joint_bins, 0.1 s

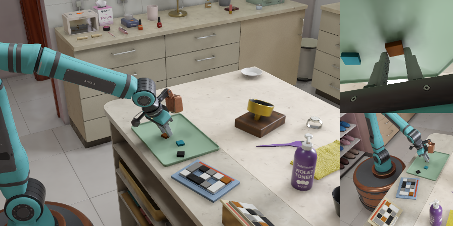R joints 34 -8 122 19 45 -42, 560 -272 26, 43 -2 -90, 4 100 0, 27. Camera -371 -1311 849, 60 65 -47, 73 -69 -3

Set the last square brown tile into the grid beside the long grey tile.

128 128 128 128 128 128 44
